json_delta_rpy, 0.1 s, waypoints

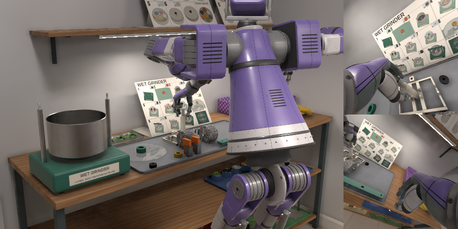R 378 -424 292, 0 0 -100, 99 15 0, 16, tips 15 31 124, 23 62 126, 7 62 125, -10 40 66. L 553 24 141, 0 0 -100, -85 -53 0, 40, tips 15 -19 124, 24 -74 125, 6 -74 125, -10 -40 66. Base. Camera -1098 742 610, 90 -36 -26, -37 -93 0

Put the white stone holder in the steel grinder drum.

{"right": {"position": {"x": -0.1, "y": 0.1, "z": 0.2}, "rotation": {"roll": 0.1, "pitch": -0.1, "yaw": 0.4}, "thumb": {"thumb_x": 0.0, "thumb_y": -0.4, "thumb_z": 0.2}, "index": {"index_x": 0.1, "index_y": 0.4, "index_z": -0.9}, "middle": {"middle_x": 0.1, "middle_y": -0.5, "middle_z": -0.1}, "ring": {"ring_x": 0.0, "ring_y": 0.0, "ring_z": -0.5}}, "left": {"position": {"x": 0.0, "y": 0.0, "z": -23.0}, "rotation": {"roll": -0.1, "pitch": 0.0, "yaw": -0.9}, "grip": 0.33, "thumb": {"thumb_x": 0.0, "thumb_y": -4.0, "thumb_z": 0.0}, "index": {"index_x": 0.0, "index_y": 5.0, "index_z": 0.0}, "middle": {"middle_x": 0.0, "middle_y": 5.0, "middle_z": 0.0}, "ring": {"ring_x": 0.0, "ring_y": 0.0, "ring_z": -0.9}}, "base": {"forward": -0.1, "left": 0.2, "turn_left": 0.0}}
